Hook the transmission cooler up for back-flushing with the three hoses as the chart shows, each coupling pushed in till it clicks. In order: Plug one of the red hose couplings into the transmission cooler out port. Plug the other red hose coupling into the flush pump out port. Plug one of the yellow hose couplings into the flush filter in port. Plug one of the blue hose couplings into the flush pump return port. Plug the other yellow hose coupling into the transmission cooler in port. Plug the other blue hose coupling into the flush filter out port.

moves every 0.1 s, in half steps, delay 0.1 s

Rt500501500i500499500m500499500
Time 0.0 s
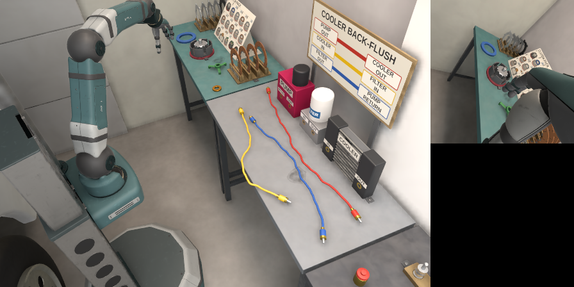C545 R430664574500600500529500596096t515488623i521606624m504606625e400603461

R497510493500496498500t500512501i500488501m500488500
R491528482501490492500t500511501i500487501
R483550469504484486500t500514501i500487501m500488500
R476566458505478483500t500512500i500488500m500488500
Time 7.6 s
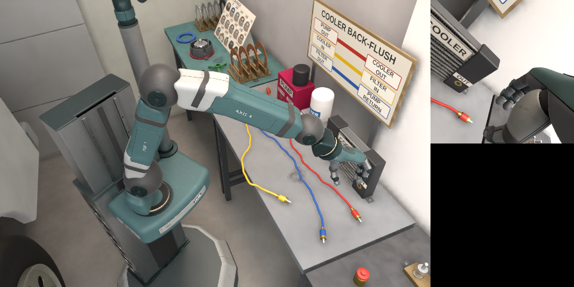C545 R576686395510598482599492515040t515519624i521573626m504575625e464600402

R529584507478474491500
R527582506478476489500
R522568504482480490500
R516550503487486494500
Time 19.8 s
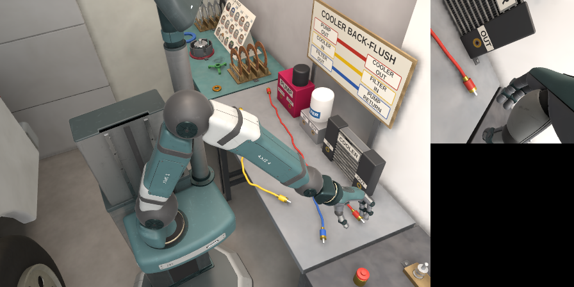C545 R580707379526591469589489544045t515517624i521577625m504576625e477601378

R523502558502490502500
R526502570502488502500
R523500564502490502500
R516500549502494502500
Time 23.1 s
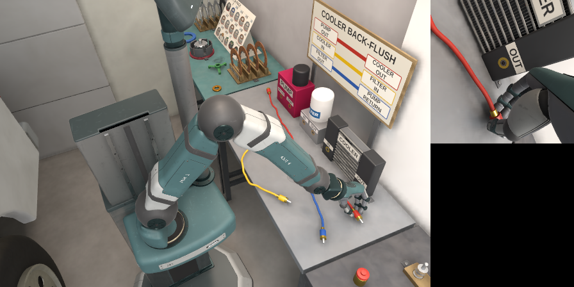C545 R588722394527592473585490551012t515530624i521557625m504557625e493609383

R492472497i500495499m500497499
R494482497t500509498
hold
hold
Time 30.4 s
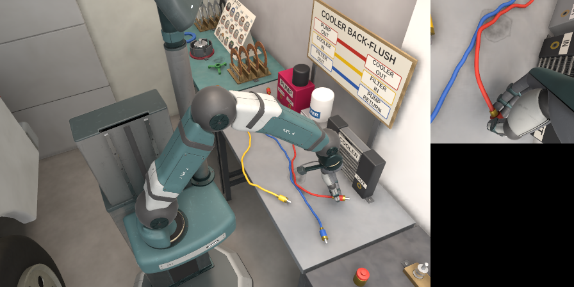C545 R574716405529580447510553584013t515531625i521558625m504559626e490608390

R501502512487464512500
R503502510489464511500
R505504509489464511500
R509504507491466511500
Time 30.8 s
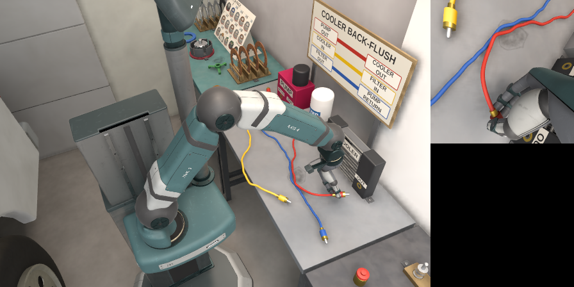C545 R575716408536578448484560579013t515531625i521559625m504559626e493611392

R511504507491468511500
R511504505493472509500
R508502503495480507500
R504500500498490504500
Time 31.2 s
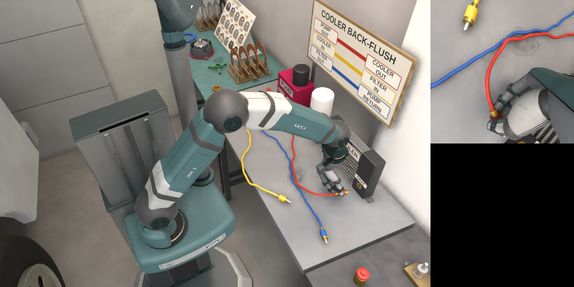C545 R577717409541577452466562570013t515531625i521559625m504559626e496613393

hold
R500500500500500500500
hold
hold
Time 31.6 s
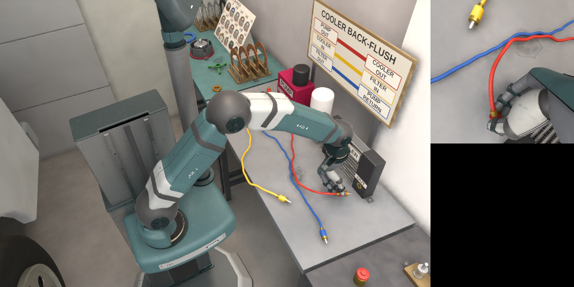C545 R578717409542578453461562568008t514534624i521558625m504556625e497614394

Rt501502499i500498500m500499500
Rt501502499m500499500
Rt501502501i500498501m500496501
Ri500497500m500496500
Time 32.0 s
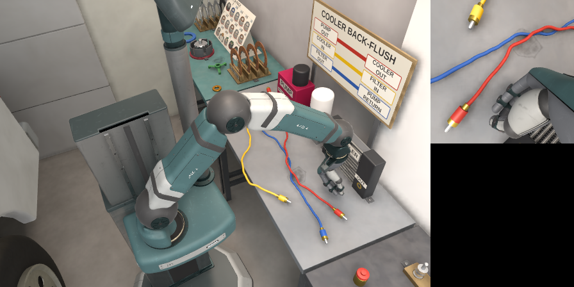C545 R578717409542578453461562568003t515538623i521555625m504555625e497614394

Rt500502501i500496500m500496500
Rt500504500i500496500
Rt500502500i499500500
R498498500502504498500t500499500i500503500m500502500
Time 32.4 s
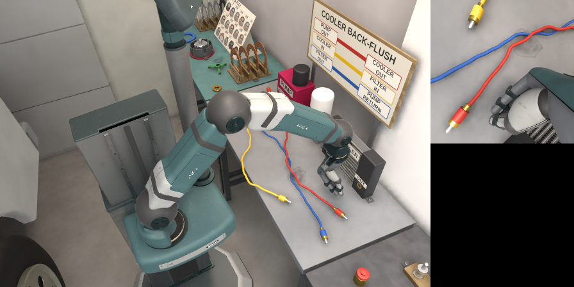C545 R578717409542578453461562568000t515539624i521552625m504551625e497614394

R496498502502510496500t500490500i500512501m499512501
R495496507505518493500t500480500i501519500m500518500
R493494509507526491500t500479500i500522500m500519500
R491492509509532489500m500517500
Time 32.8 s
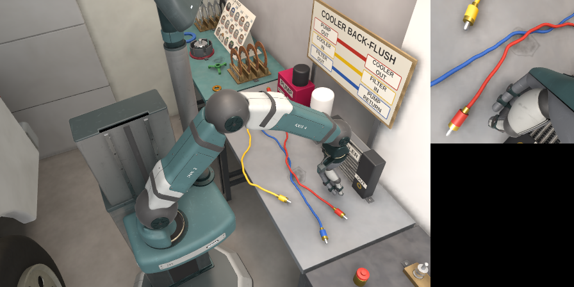C545 R577717410540577451470562573022t515528625i521565626m504564626e495613393

R489492509511534489500
R489490511513534488500
R489490511513534488500
R489490509515534488500
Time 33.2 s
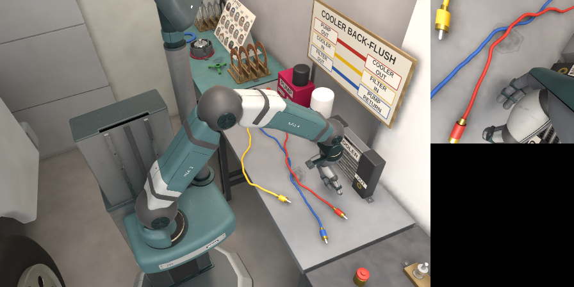C545 R575715412534578448494557582045t515517625i521577625m504577626e491609393

R489492509515534488500
R489490511515532490500
R489490511517532490500
R489490509517532490500
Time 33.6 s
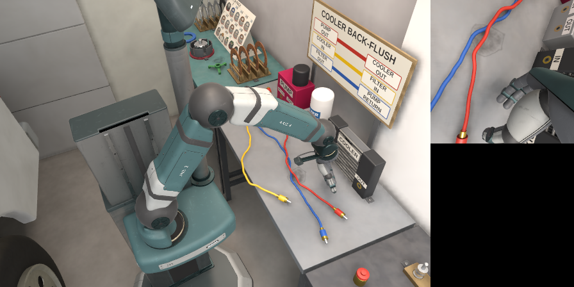C545 R572713414527582449518548586045t515517625i521577625m504577626e486606392

R489492509517532490500
R491492509519532492500
R489492509519532492500
R489490507521532492500
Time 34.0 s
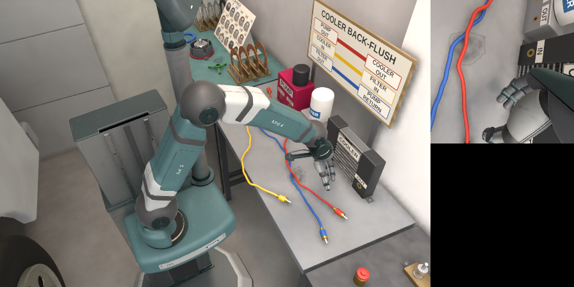C545 R571712415522586453538536585045t515517625i521577625m504577626e483604391

R489490507521530492500
R489490507521530494500
R489492507521530494500
R489492507523530493500
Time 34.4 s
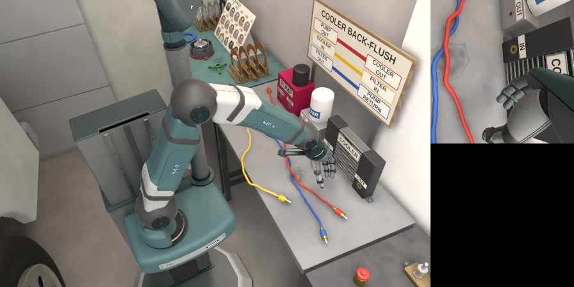C545 R568710418517592464560519577045t515517625i521577625m504577626e477601389

R489492507523530493500
R489490507525528493500
R489492505523526493500
R491492505521522494500
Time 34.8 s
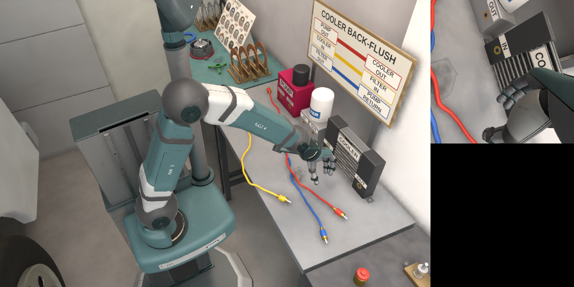C545 R566709419516595475574506567045t515517625i521577625m504577626e474600388

R494494505518518496500
R496496502510512499500
R498498500504504500500
hold
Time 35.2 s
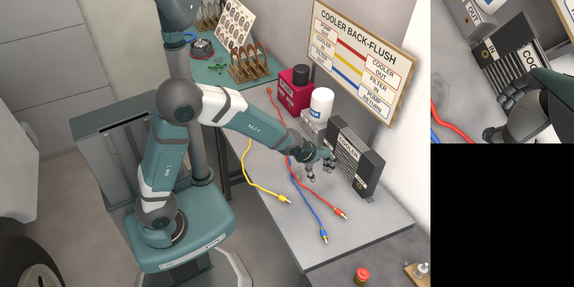C545 R564708421516598485583496556046t515517625i521577625m504577626e472599387

hold
R500500500500500500500 B501500499
B506500489
B517500472
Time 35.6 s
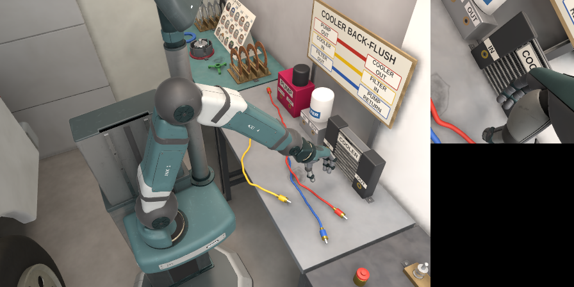C545 R565708420516598485583495556046t515517625i521577625m504577626e472599386

B528499453
R501500494 B536498440
B538498436
B536498441
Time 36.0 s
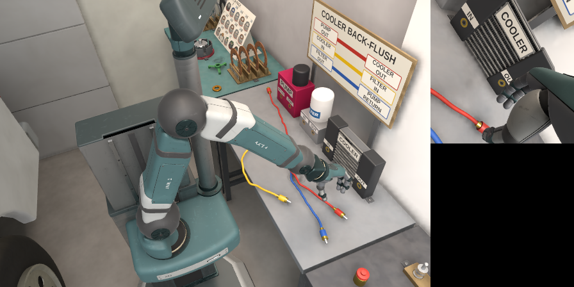C545 R572708391514598483590495544046t515517625i521577625m504577626e476599369

B529499452
B518499470
R499500504 B508500492
R500500504 B506500512
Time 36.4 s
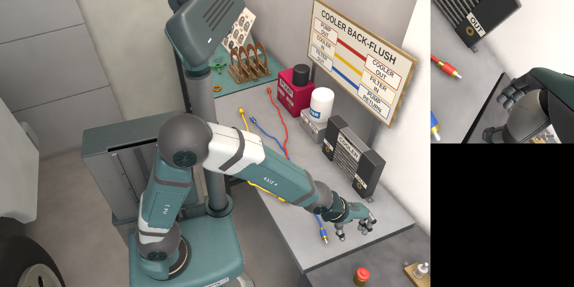C545 R575708366512598482594495534046t515517625i521577625m504577626e477599358

B512500530
R500500500 B521501546
B527501559
B531502569
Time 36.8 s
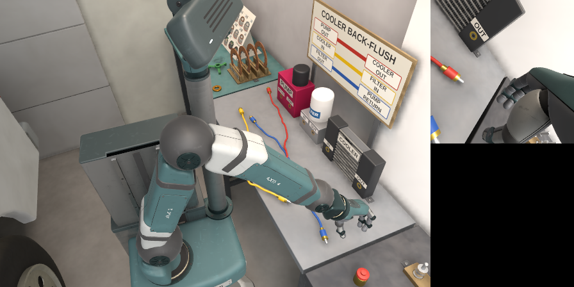C545 R576708373513598483591495542046t515517625i521577625m504577626e480599354

B533502573
B534502574
R500500500 B532502568
B528501561
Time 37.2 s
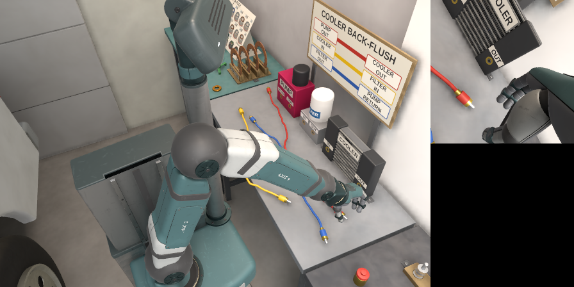C545 R577708387516598486580495560046t515517625i521577625m504577626e486599349

B523501549
B516501534
B508500517
R498498500
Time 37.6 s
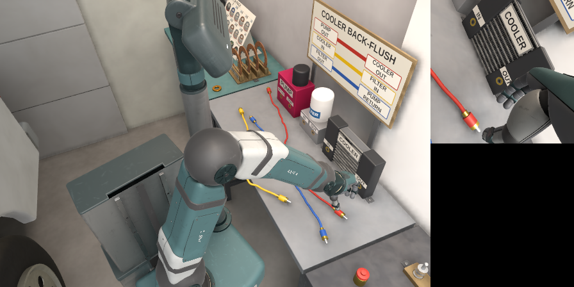C545 R576708395518598488572495570046t515517625i521577625m504577626e490599346

R500498498
R500500498
hold
hold
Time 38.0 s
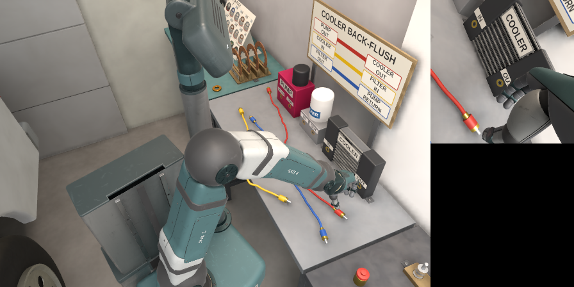C545 R576708395518598488572495570046t515517625i521577625m504577626e490599346

hold
R498532504t500506500i500495500m500494500
R496564506500498500500
R496576508t500506500i500495500m500494500
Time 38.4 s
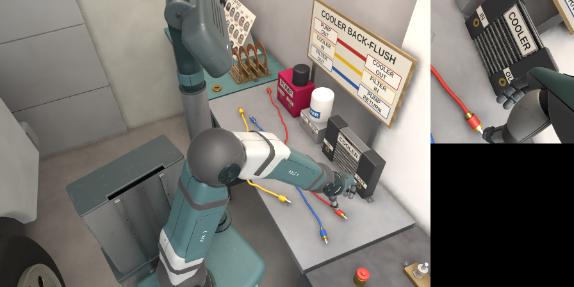C545 R575714396518598488571495570038t515521625i521574625m504573626e494601349

R496566506t500505500i500495500m500494500
R496548502t500505500i500495500m500494500
R498532500t500504500i500495500m500494500
R500514500t500505500i500494500m500494500
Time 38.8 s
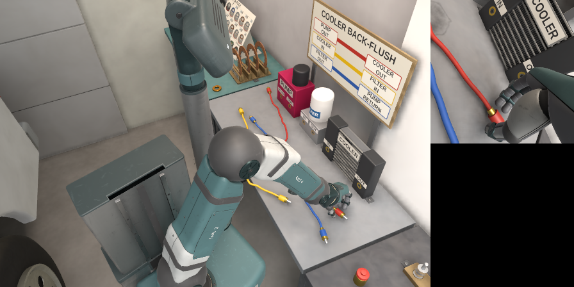C545 R575724396518598488571495570028t515526625i521569626m504567626e499604352

R498504500t500505500i500495500m500494500
Rt500505500i500494500m500494500
Rt500506500i500494500m500494500
Rt501507500i500494500m500494500
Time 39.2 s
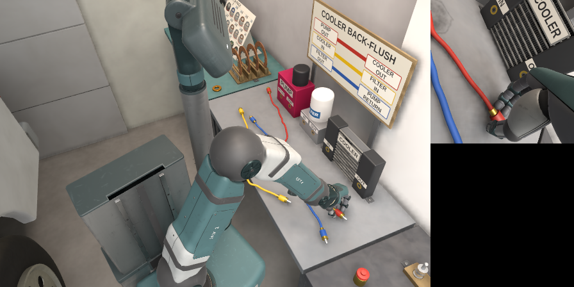C545 R575724396518598488571496570017t514529625i521561626m504560626e500604353

Rt501502499i500494499m500498499
Rt501506498i500497499m500497498
Rt502513496i500494497m500496497
Rt502519494i499491496m501494497
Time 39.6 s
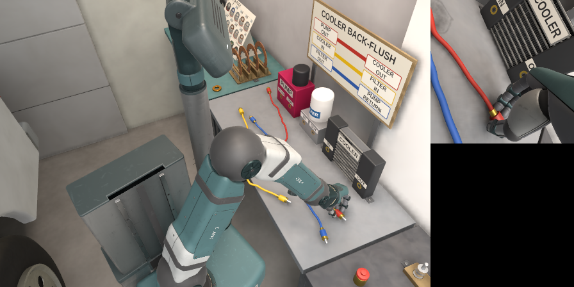C545 R575725396518598488571496570014t514529625i521558625m504558625e500604353

Rt503520494
hold
Ri500491497
R500500502
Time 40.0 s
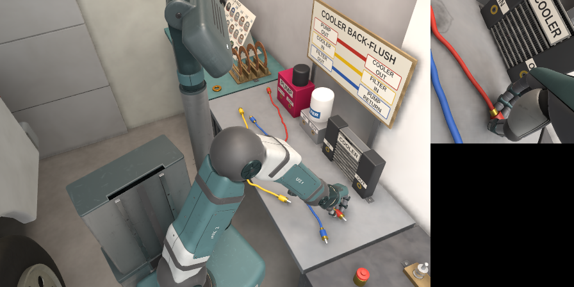C545 R575725396518598488571495570012t514531624i521558625m505558625e500604353

R500484502498498500500
R500466504494494500500
R498458508486484501500t501513496i499494498m500495498
R497466512480476505500
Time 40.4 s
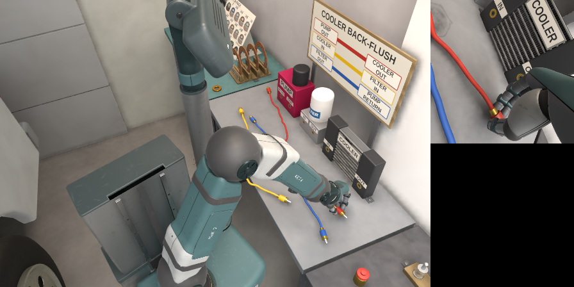C545 R575719397518597485567499574012t515531624i522558625m505558625e497603351

R497478514476472505500
R497484514476470505500
R495488514476470507500
R495490514478470507500
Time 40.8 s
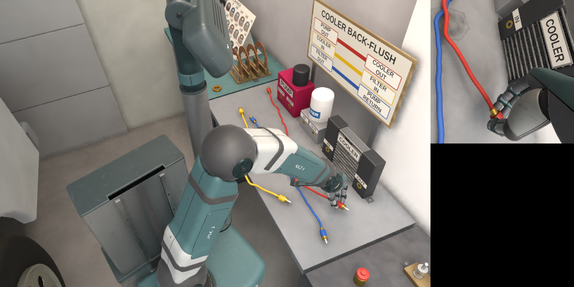C545 R574716399519594472550515585012t515531624i521559625m504558625e496603352

R495492514478470507500
R495494512478468507500
R495496512480468507500
R495496512482470507500
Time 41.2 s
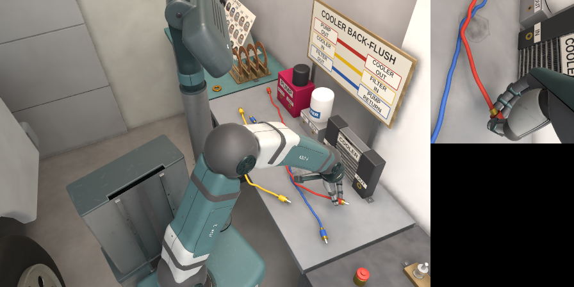C545 R574714401522590463532529590012t515531624i521559625m504558625e498604354

R495496510486476505500
R498498508490482503500
R498498504494490502500
hold
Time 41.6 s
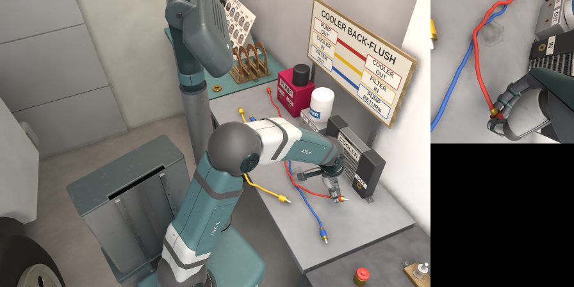C545 R573714402526587458516539591012t515531624i521559625m504558626e499605356

R500500500
hold
R500500500500500500500
R500500502496494502500
R502502506492488504500
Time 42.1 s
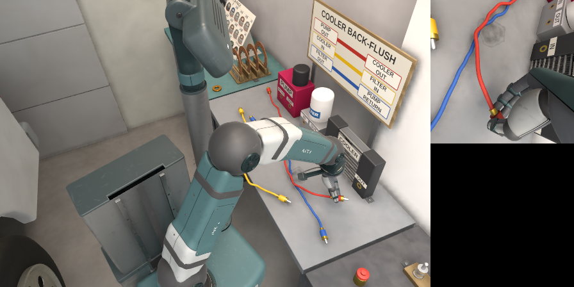C545 R573714403526587458514540591012t515531624i521559625m504558626e499605357

R505504512488478505500
R507504514486472505500
R507504514484468507500
R507506514483468509500
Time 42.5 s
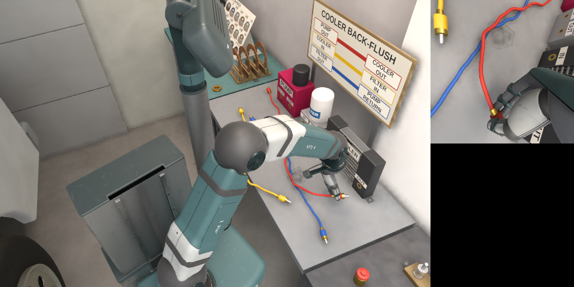C545 R574714405530584455499547588012t515531624i521559625m504558626e502607359

R509506515483468509500
R511506513485468509500
R513504511485468509500
R514506509485468511500
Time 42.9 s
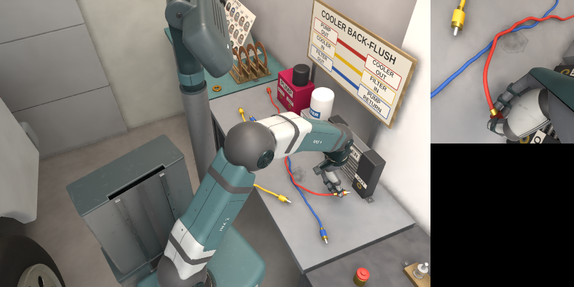C545 R576716407535581453476556579012t515532624i521559625m504558626e506612364

R514506509487468511500
R514506507487470511500
R512504505491476510500
R508504502494482508500
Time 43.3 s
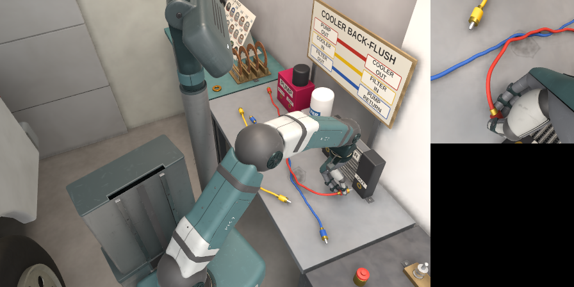C545 R580717409539580454454560565012t515532624i521559625m504558626e512619369

hold
hold
hold
R508500502500496498500
R514500505500494498500
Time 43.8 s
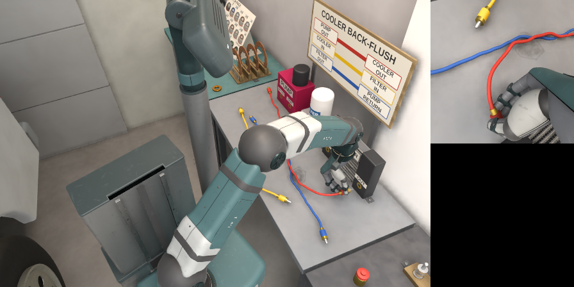C545 R580717410539580454450560562012t515532624i521559625m504558626e513620369

R518498505500494498500
R518498505500496498500
R518498507
R516500507
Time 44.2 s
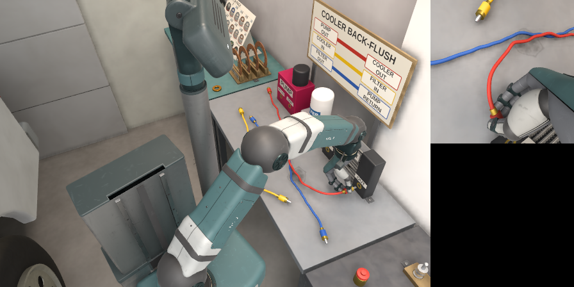C545 R584717411542580456448560561012t515532624i521559625m504558626e515622370

R516500505
R514500503
R512498505
R510500505
